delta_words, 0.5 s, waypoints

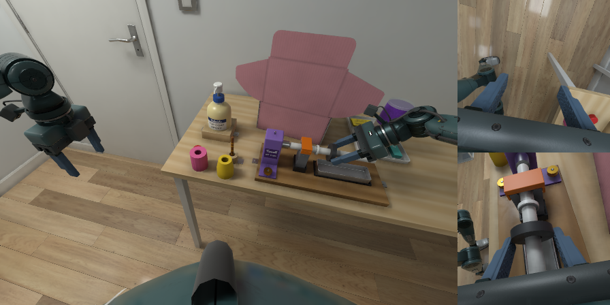R 330 428 433, -69 70 17, 23 -1 97, 57. L -350 348 333, 0 100 0, 24 0 97, 74. Base. Head -3 44. Camera 527, 0 70 72, 100 0 0

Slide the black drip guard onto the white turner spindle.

R left 31 away 7 tipaway 0 close 10 L right 0 B500500500
